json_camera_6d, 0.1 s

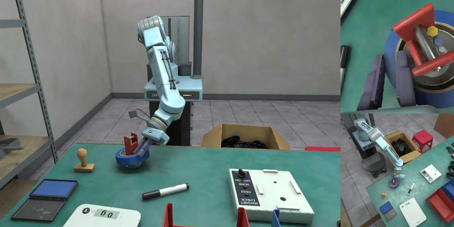R -103 123 763, -56 77 -31, -58 -9 81, 15. Base. Camera 459, -2 -93 -37
{"arm": {"position": [-0.103, 0.123, 0.763], "rotation": [-0.596, -0.633, -0.495, -0.577, -0.091, 0.811], "gripper": 0.015}, "base": [0.000, 0.000, 0.000]}

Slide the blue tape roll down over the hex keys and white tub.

{"arm": {"position": [-0.104, 0.124, 0.765], "rotation": [-0.626, -0.635, -0.452, -0.567, -0.028, 0.824], "gripper": 0.000}, "base": [0.000, 0.000, 0.000]}
